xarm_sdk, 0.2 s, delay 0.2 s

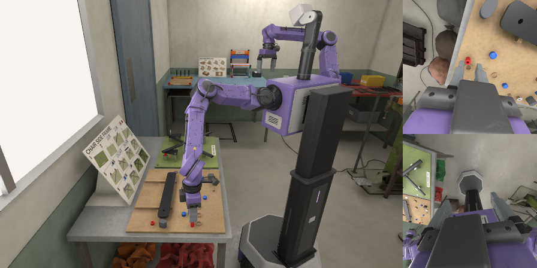R 356 -37 464, 0 0 -100, 0 -100 0, 94. L -129 695 59, 0 0 -100, 95 -31 0, 28. Base. Camera -743 992 702, 80 -43 -41, -47 -88 1
right.set_servo_cartesian([356.1, -37.0, 463.6, -180.0, 0.0, 0.0])
right.set_gripper_position(850)
left.set_servo_cartesian([-129.3, 695.5, 58.5, 179.8, 0.0, 72.0])
left.set_gripper_position(256)
base.move(0.0, 0.0, 0.0)

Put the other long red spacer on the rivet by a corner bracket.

right.set_servo_cartesian([356.6, -37.4, 463.6, -180.0, 0.0, 0.0])
left.set_servo_cartesian([-136.1, 698.1, 55.3, 180.0, -0.3, 71.5])
